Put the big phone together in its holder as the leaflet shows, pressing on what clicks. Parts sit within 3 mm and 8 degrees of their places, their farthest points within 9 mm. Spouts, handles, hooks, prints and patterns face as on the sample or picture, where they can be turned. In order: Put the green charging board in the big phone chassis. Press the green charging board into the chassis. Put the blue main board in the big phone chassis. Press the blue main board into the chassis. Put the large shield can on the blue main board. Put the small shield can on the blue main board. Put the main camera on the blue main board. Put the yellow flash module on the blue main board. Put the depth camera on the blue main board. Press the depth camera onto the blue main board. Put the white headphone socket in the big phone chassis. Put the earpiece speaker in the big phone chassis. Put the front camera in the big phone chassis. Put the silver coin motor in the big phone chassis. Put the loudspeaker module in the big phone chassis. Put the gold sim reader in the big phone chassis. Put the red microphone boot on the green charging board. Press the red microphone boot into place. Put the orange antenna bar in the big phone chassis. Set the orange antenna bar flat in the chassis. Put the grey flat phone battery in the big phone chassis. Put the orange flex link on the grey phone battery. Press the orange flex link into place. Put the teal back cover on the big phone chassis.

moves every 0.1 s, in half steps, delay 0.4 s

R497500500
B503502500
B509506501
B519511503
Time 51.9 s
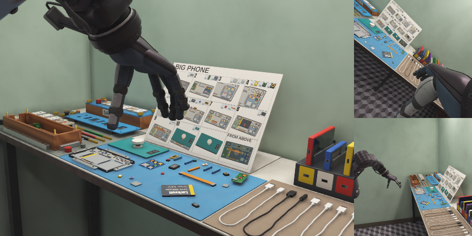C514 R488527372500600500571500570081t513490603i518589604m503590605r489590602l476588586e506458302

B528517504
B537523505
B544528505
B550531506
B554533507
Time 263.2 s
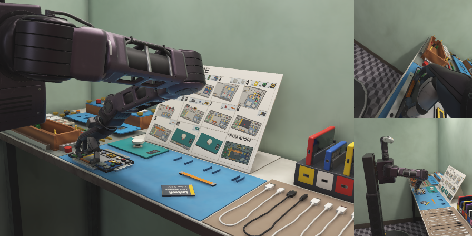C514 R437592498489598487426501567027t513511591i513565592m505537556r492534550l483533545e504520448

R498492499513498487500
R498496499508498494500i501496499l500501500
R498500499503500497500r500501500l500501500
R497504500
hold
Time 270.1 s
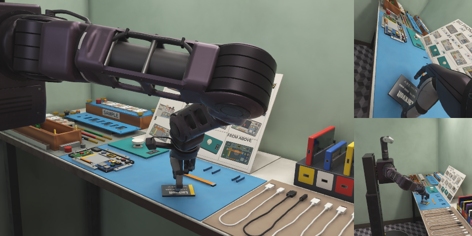C514 R502587453500600500493500600040t513504597i513576598m505537562r492534555l482533550e520513372

R499516502
R499514502
R499512502
R499510502
Rt499500501
R499510502499500502500
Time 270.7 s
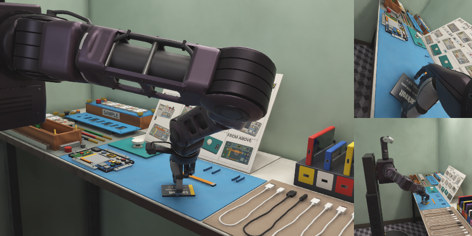C514 R502590453500600500493500600040t513504597i513576598m505537562r492534555l482533550e521515373

hold
hold
Ri500496494
Ri500495494
Rt501500500i500495494
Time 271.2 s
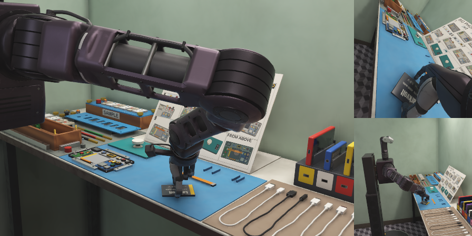C514 R502591453500600500493500600040t513503597i513575598m505537562r492534555l482533550e521515374

Rt501500500i501495498
Ri501495499
Ri501495500
Ri500495500
Ri500495500
Ri500495500
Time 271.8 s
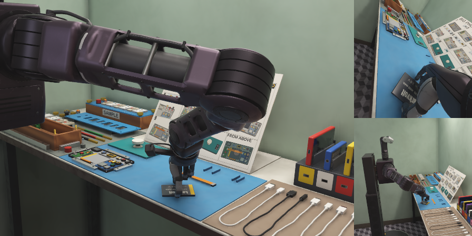C514 R502591453500600499493501600037t512503597i513569591m505537562r492534555l482533550e521515374

Ri500495500
Ri500495500
Ri500495500
Ri500495500
Ri500495500
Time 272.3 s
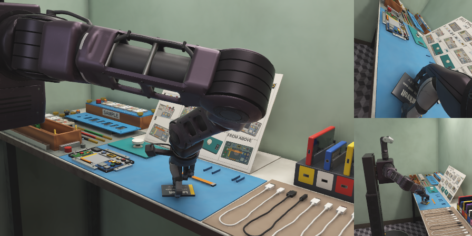C514 R502591453500600499493501600034t512502596i514561591m505537562r492534555l482533550e521515374

Ri500495500
Ri500495500
Ri501495500
Ri501495500
Ri501495500
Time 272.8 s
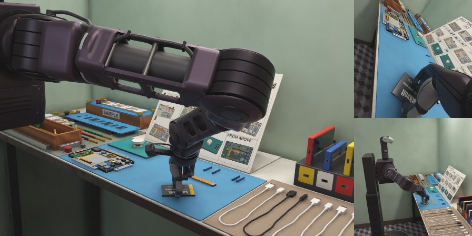C514 R502591453500600499493501600030t512503596i515553592m505537562r492534555l482533550e521515374

Ri500495500
Rt500507500i500497498
Rm500500498r500500498l501501499
Rt501509497i501498498m500500497l501501498
R500508503t501509497i501498499r500500497
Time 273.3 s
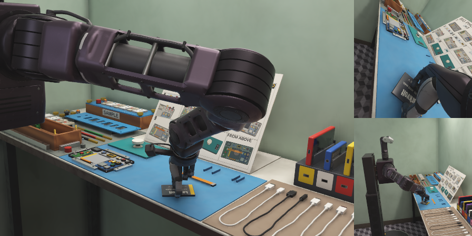C514 R502591453500600499493501600026t512503597i516546592m505537562r492534555l482533550e521515374

Ri501497499m500500497l500500498
Rt500505499i500497499r500500498l500500498
Rt500508496i500495498m500500498r500500498
Rt501510495m500500498
Rt501510495i501496498r500501498l500501499
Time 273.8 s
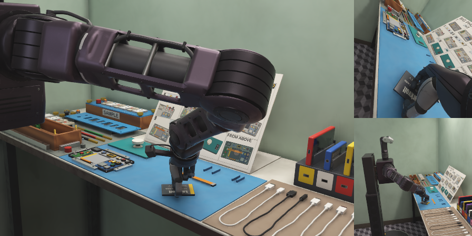C514 R502592453500600499493501600017t513510595i517542590m506537560r492534553l482534548e521516374

Rt501508497i500498499m500500498l500501499
Rt501506499i501496498r500501498l500501499
Rt500505499i500498499m500500498l500500499
Rt500499500i500502501m500500498r500501498l500500498
Rt500496501i499504502m500501498
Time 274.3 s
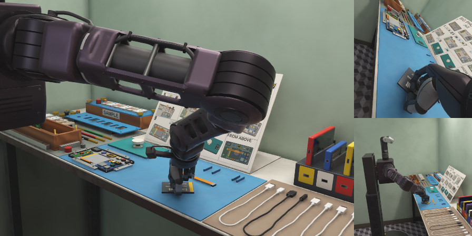C514 R502592453500600500493500600002t514522589i517536587m506537556r492534551l482534546e521516374

Rm500501500r499500500l501500500
Rt500499501i499501501m500500502r500499502l500500502
Rt501506498i501496498
Rt501508497i501495497r500500501l500500501
Rt500501501i499504502m500500502r500500501l500499501
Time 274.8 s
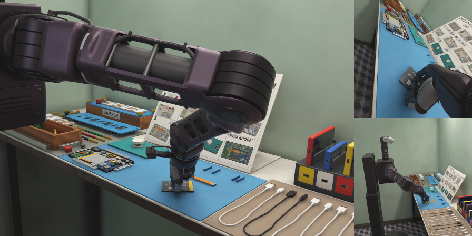C514 R502592453500600500493500600000t514525589i517537589m506537553r492536548l482535543e521516374

Rt499489506i497524509m500499503r500499504l501499502
Rt498478509i496536510m500498504r500500503l500500503
Rt498481506i496538508m500499504r500500503
Rt499486503i497537505m499501504r500500502l500500501
Ri497533502l500500501
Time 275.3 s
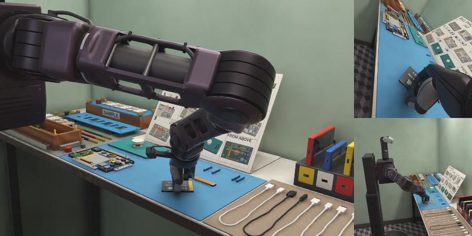C514 R502592453500600500493500600000t515527589i517537589m506537556r492535550l482534545e521516374

Ri498530500m500501502
R502514501i498524499r500500501l500500501
R502504501
R500492503i500498501l501499501
R499482502t499500500i501485503
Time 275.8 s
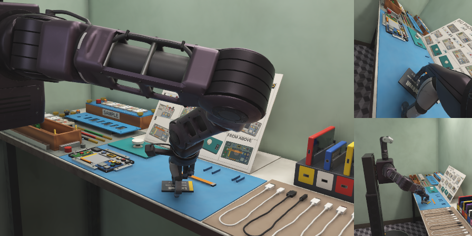C514 R502590453500600502493498600037t513504598i513571596m505537562r492534554l482534548e521515373

R498478499i501483503
hold
R499496502i500494500
hold
Ri500499500
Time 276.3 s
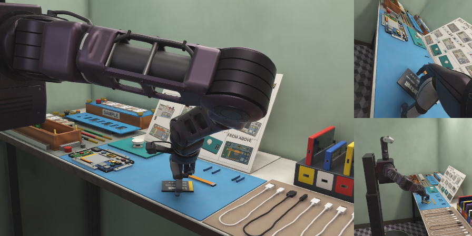C514 R502589453500600500493500600047t513503598i512588597m505537562r492534555l482533550e521514373

R499498502
R499494502
R497492500
R497496500
R499502502
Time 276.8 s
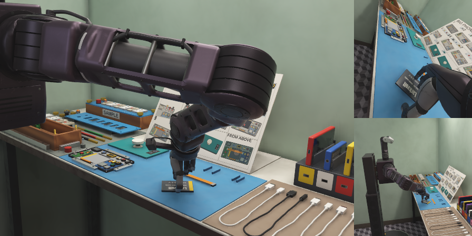C514 R502588453500600500493500600041t512503597i512576598m505537562r492534555l482533550e521514373

R499504502
hold
hold
hold
hold
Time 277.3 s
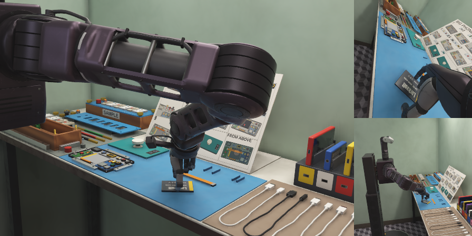C514 R502587453500600500493500600041t512503597i512576598m505537562r492534555l482533550e520513372

R498494512500504500500
R498490524500508500500
R497496529498508499500
R497504526498506499500
R499504517500504500500
R498504506
hold
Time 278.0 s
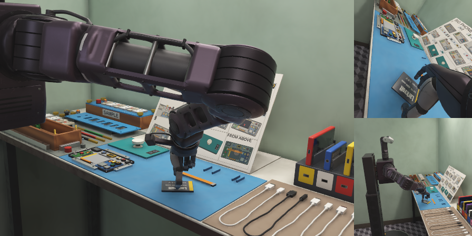C514 R502586456500600500497500600041t512503597i512576598m505537562r492534555l482533550e521514374

hold
R499500502
hold
hold
hold
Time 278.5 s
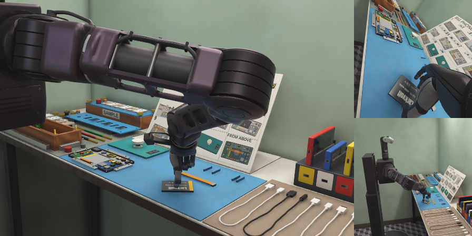C514 R502587459500600500499500600041t512503597i512576598m505537562r492534555l482533550e522515378

R499506502
R499514502
R499518502
R497518500501500498500
R497514500
R500510500
R500510500
hold
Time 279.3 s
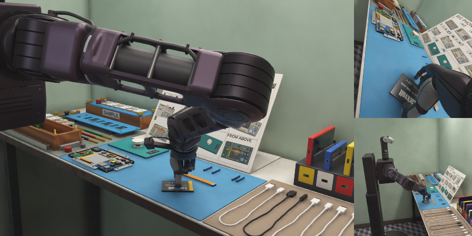C514 R502590459500600500499500600041t512503597i512576598m505537562r492534555l482533550e522517379

R500510500
Rt501500501
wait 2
Rt501505494i501495494
hold
Rt501506495i501494495
Rt500502502i500497501
R499500502t500504503i500494502m500500498r500500499l500500499
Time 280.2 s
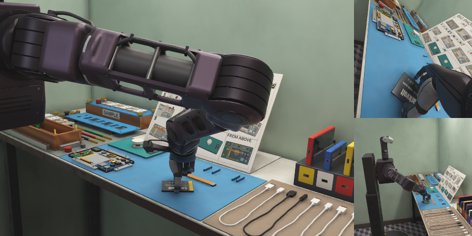C514 R502591459500600500499500600041t512503597i512576598m505537562r492534555l482533550e522518379

Rm500500497r500500498l500500498
Rt500506499i501493497
Rm500500498r500500498l500500498
hold
hold
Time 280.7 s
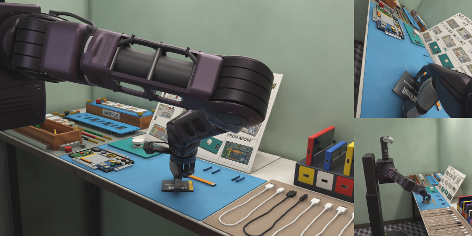C514 R502592459500600500499500600035t513507594i513572594m505537562r492534555l482533550e522518379

hold
R499486502
R497468500498498499500
R491460508497488500500e506468505
R480464515496476499500t500507499i500494499m500500499r500500499
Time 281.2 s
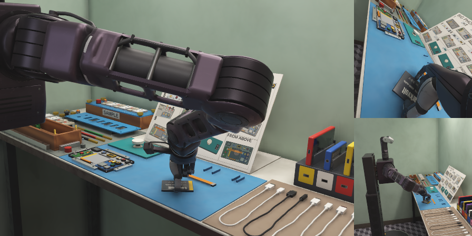C514 R502592459500600500499500600034t513507593i513571592m505537559r492534553l482533547e522518379

R474474522496466499500
R468484526493462499500t500508499i501492499m500500498r500501498l500501499
R464492528493460499500t500509498i501491498m500500498
R463494526494460498500
R464496528494460498500t500511498i501490498m500500498r500500498l500500499
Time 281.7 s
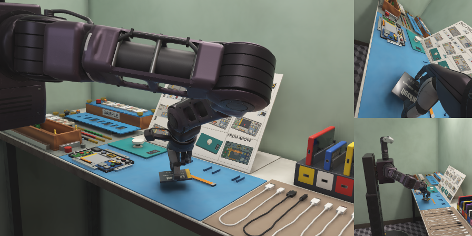C514 R500585461501600498488502599034t513507593i513570592m505537558r492534552l482533547e523513381

R464498528494460498500e503478565
R464498528497462497500t500513498i501488497r499501498l500501498e500482562
R463498526497462497500
R463498526497460497500t501514498i502486497m500501499
R463498526497460497500
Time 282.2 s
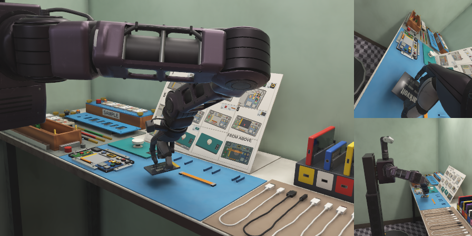C514 R491583468504600493453508588034t513508593i513570592m505537556r492535550l482534546e525508395

R463498526498460499500
R463498526498460499500t500515497m500500498r500500499l500500499
R463498526500460500500
R463498526501460498500
R463498526501460498500
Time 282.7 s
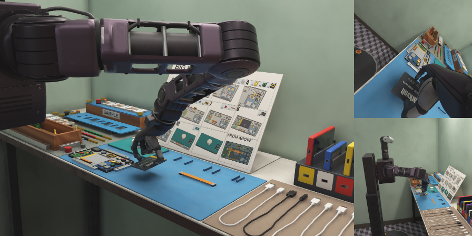C514 R482583475509599493425511566034t513508593i513570592m505538554r491536548l482535544e524505411

R463498526500460500500
R463500526499460502500
R463500526502460501500e475510552
R464500525502460501500
R464500525500460503500
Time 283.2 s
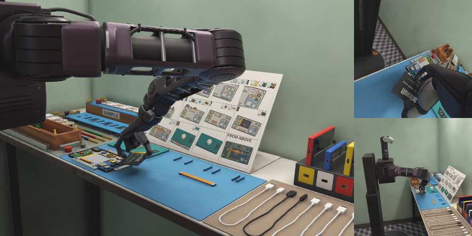C514 R473582482511599496407512535033t513508593i513571593m505538552r491536547l481535543e520509424

R464500525499462504500
R463500526500462503500
R463500526502462504500
R464500525499460504500
R464500525498460506500
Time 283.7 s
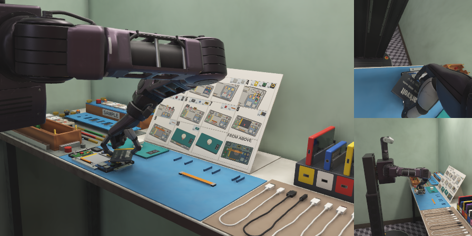C514 R464583489510600500400510499033t513508593i513571593m505538552r491536547l481535543e514513437

R464500525498462506500e450510552
R464502525498462506500e446504549
R464502525498460506500e441496550
R464506525498460506500e434502552
R467508524496462505500e428494550
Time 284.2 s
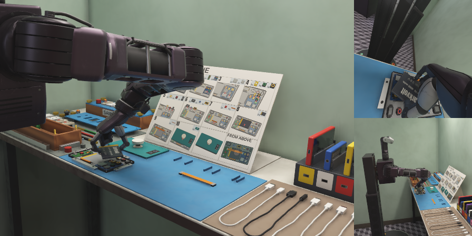C514 R455583496504600502407505464033t513508593i513571593m505538552r491536547l481535543e503518449

R471512520496466505500e424480549
R477512515497472503500e425468544
R487516510499482502500e442480530
R493516505500490500500e463496516
R497514500e482500506
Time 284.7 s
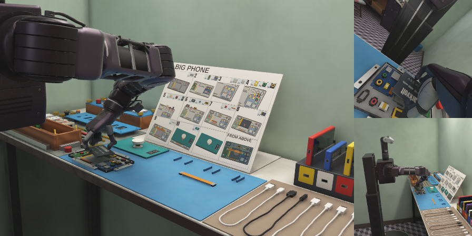C514 R446585502498600499425498434033t513508593i513571593m505538552r491536547l481535543e487518462

R498508499
hold
hold
R500500497
hold
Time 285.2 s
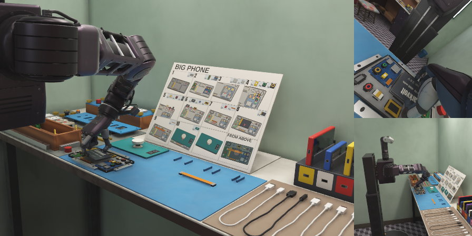C514 R444589504497600498434497425033t513508593i513571593m505538552r491536547l481535543e474514469

R498500499
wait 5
R500500497
hold
hold
hold
R501500498
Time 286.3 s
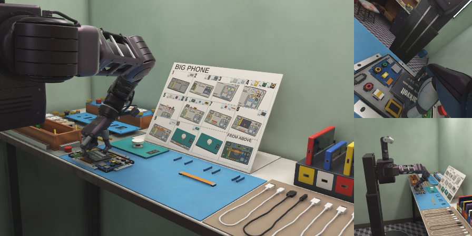C514 R444589504497600498434497425033t513508593i513571593m505538552r491536547l481535543e474515469

hold
R501502498
R498504499
hold
R498502499
hold
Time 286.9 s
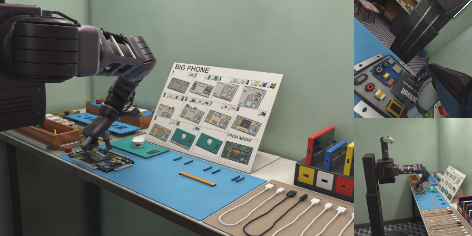C514 R444589504497600498434497425033t513508593i513571593m505538552r491536547l481535543e475515469

hold
hold
Rt500507499i500492499
Rt499500500i500499500
Rt500498503i500502503
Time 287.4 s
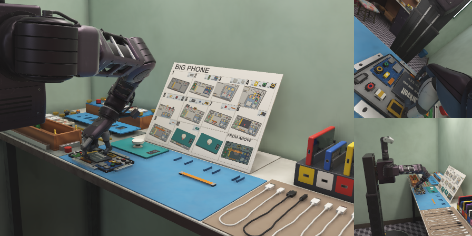C514 R444590504498600498434497425033t512508593i513571593m505538552r491536547l481535543e474515469

Rt500497503i500504504
Rt500497503i500503503m500499502r500500501l500500501
Rt500498501m500500505l501498502
R498498499m500499505
R498496499i500501500r500500501l501499503
R498494499r500500501l500500502
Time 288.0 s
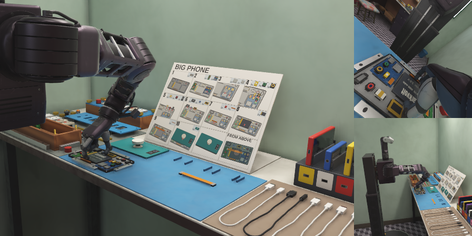C514 R444590504498600498434497425037t512506595i513573596m505538552r491536547l481535543e474515469

R498494499m500500502r500500503l500500502
R498496499m500500503r500498504l500500503
R498496499m500500504r500499504
Rr500500502l501499502
Rr500500502l501500501
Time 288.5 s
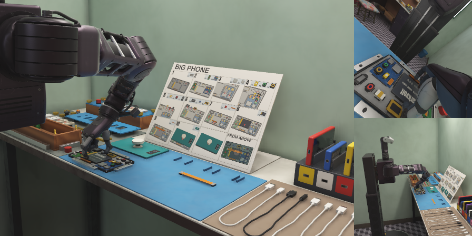C514 R444589504498600498434497425038t512505596i513574596m506537558r491536550l482533546e475515469

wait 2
R501496498500504500500t501510495i501488495r500500501
R503490497501510498500t502512494
R511488493503520497500t501510495i500490496e541494485
R519486490503530497500t501509498i500494499e560492472
R527488486503536497500t501509500i501495500e568496465
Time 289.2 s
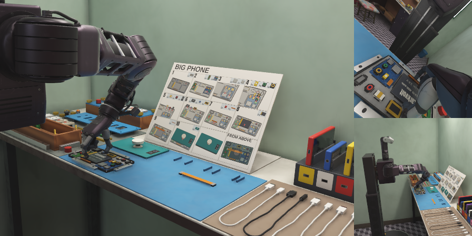C514 R444589504498600498434497425038t512505596i513574596m505537562r491534555l482533550e475514469

R530490486504538495500i501495500e567494459
R530494486504538495500i501495500e563498458
R530494486504538495500t499497499i500496499e558498457
R530496486501538496500t500498500i500498500e553504458
R530498486501538496500t500501500e550508455
